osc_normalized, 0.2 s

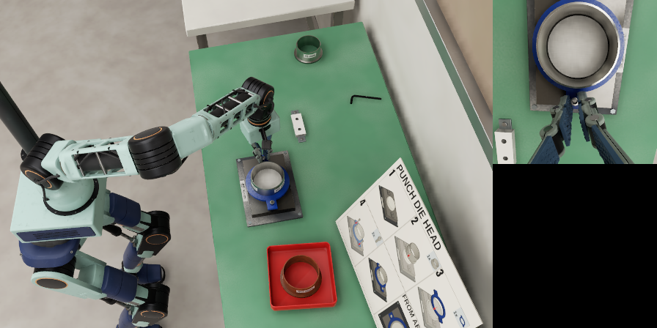R 547 125 68, 0 0 -100, -91 -41 0, 11. Base. Camera 561 -768 1446, -4 53 -85, 100 -5 -8

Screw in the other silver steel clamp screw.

[0.000, -0.003, -0.002, 0.003, -0.005, -0.721, 0.90, 0.000, 0.000, 0.000]
